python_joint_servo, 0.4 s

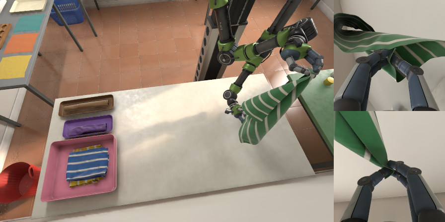R joints -45 20 123 -90 -94 -32, 576 -45 640, 97 -17 18, 11 94 31, 0, tips 0 -3 146, 12 4 147, -12 6 147. L joints -47 15 36 60 58 -42, 554 -48 195, 77 1 63, 63 0 -77, 0, tips 0 7 146, 12 -6 147, -12 -7 147. Torso joints 766. Base. Camera 844 -563 1057, -44 6 -90, 16 99 -1
right.servo_j([-0.778, 0.356, 2.148, -1.566, -1.647, -0.567])
right.gripper.move(0.000)
right.move_thumb(0.000, -0.003, 0.146)
right.move_index(0.012, 0.004, 0.147)
right.move_middle(-0.012, 0.006, 0.147)
left.servo_j([-0.815, 0.254, 0.628, 1.044, 1.007, -0.728])
left.gripper.move(0.000)
left.move_thumb(0.000, 0.007, 0.146)
left.move_index(0.012, -0.006, 0.147)
left.move_middle(-0.012, -0.007, 0.147)
torso.move(0.766)
base.move(0.000, 0.000, 0.000)

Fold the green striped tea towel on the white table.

right.move_thumb(0.000, 0.016, 0.135)
right.move_index(0.012, -0.011, 0.139)
right.move_middle(-0.012, -0.010, 0.140)
left.move_thumb(0.000, -0.010, 0.139)
left.move_index(0.012, 0.009, 0.142)
left.move_middle(-0.012, 0.007, 0.142)
